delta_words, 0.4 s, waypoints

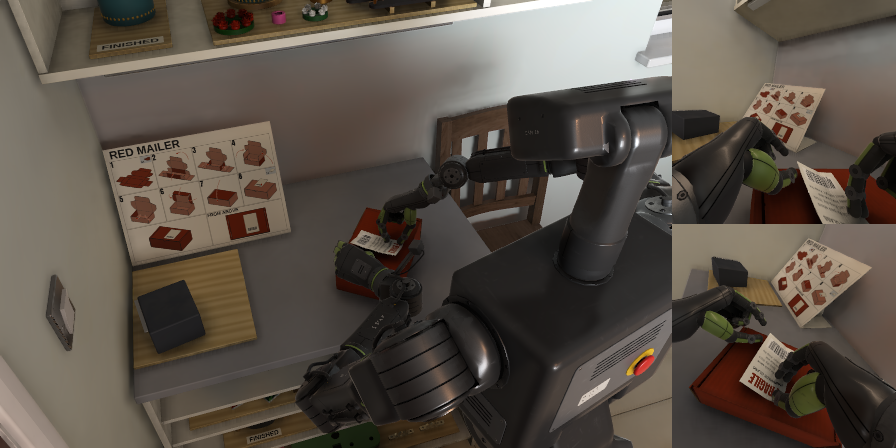R 109 918 979, -16 95 -26, -92 -4 40, 17, tips 15 32 124, 24 62 125, 6 66 126, -10 40 66, -21 39 59. L 3 905 934, -13 50 86, 88 45 -13, 10, tips 15 -29 125, 15 -65 126, 6 -44 74, -10 -40 66, -21 -39 60. Base. Camera 1794, -2 66 75, 100 3 0

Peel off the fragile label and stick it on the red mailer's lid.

R right 3 down 11 near 3 tipnear 1 tipright 1 open 6t500500500m501513504r500501499l500500500 L left 7 near 12 tipaway 0 open 1i500500500m500500499r500499500l500500500 B500500500
